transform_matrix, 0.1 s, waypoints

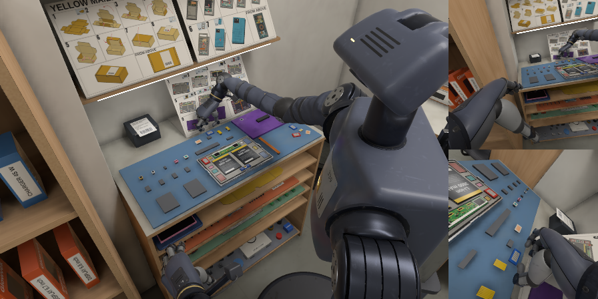R 555 -526 29, 1 0 -100, 67 74 0, 24, tips 17 20 106, 17 74 107, 6 44 74, -10 40 66, -21 39 60. L 391 145 145, -4 -56 -83, -84 46 -27, 96, tips 15 12 123, 21 -106 124, 4 -106 125, -13 -107 122, -28 -104 102. Camera 219 468 817, 20 -73 -66, -97 -23 -4
right matrix: -0.741 0.672 0.005 0.555 0.672 0.741 0.002 -0.526 -0.003 0.005 -1.000 0.029; gripper: 0.024; thumb: 0.017 0.020 0.106; index: 0.017 0.074 0.107; middle: 0.006 0.044 0.074; ring: -0.010 0.040 0.066; little: -0.021 0.039 0.060
left matrix: -0.537 -0.843 -0.035 0.391 -0.690 0.463 -0.557 0.145 0.486 -0.275 -0.830 0.145; gripper: 0.096; thumb: 0.015 0.012 0.123; index: 0.021 -0.106 0.124; middle: 0.004 -0.106 0.125; ring: -0.013 -0.107 0.122; little: -0.028 -0.104 0.102

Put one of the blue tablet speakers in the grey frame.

right matrix: -0.712 0.702 0.004 0.552 0.702 0.712 0.002 -0.521 -0.002 0.004 -1.000 0.014; gripper: 0.023; thumb: 0.016 0.020 0.106; index: 0.016 0.075 0.108
left matrix: -0.537 -0.843 -0.036 0.391 -0.690 0.463 -0.557 0.145 0.486 -0.274 -0.830 0.144
